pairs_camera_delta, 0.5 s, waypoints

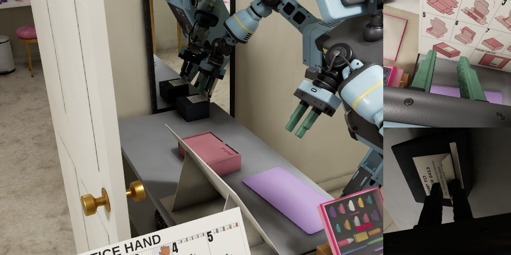R 53 -164 2055, -37 89 25, 84 20 51, 14. L 264 5 1184, -55 83 10, -43 -38 82, 30. Base. Camera 875, -3 -90 -44

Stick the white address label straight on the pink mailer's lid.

R: position x=+3 y=-1 z=+1 rotation rx=+0.1 ry=+0.0 rz=-0.1 grip=-14 | L: position x=+0 y=+0 z=+0 | base forward=+0 left=+0 turn_left=+0.0
